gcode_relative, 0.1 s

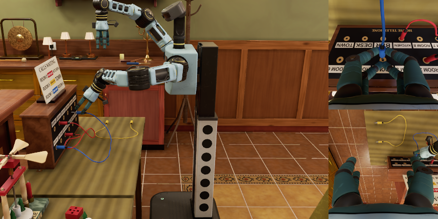R 472 -54 478, 0 0 -100, 0 100 0, 112, tips 19 -66 131, 19 66 131, -19 66 131, -19 -66 131. L 563 204 188, 62 -2 -79, 2 100 0, 9, tips 18 10 130, 19 -15 131, -19 -6 131, -19 4 131. Base. Camera 165 1859 749, -2 -95 -32, -100 2 1

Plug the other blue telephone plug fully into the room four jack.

T2 G91 G1 X0.0 Y0.0 Z0.0 A0.0 B0.0 C0.0 S0.0
T2 M100 (index) 0.0 -0.9 1.0
T2 M100 (middle) 0.0 -1.4 1.0
T2 M100 (ring) 0.0 1.3 0.9
